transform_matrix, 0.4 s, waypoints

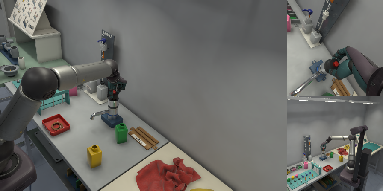R 615 -84 188, 0 1 -100, 96 28 0, 32, tips 17 21 124, 25 69 125, 3 69 124, -10 43 56, -21 42 51. Base. Camera -161 -702 857, 72 41 -55, 56 -82 13
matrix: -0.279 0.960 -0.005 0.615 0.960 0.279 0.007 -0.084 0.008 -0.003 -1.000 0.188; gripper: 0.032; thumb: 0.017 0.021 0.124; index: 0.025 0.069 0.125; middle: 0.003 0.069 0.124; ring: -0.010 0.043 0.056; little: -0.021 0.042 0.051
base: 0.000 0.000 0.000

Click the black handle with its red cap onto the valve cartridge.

matrix: -0.277 0.961 -0.006 0.615 0.961 0.277 0.007 -0.085 0.008 -0.003 -1.000 0.188; gripper: 0.040; thumb: 0.017 0.016 0.125; index: 0.025 0.074 0.126; middle: 0.003 0.073 0.125
base: -0.001 0.000 0.001
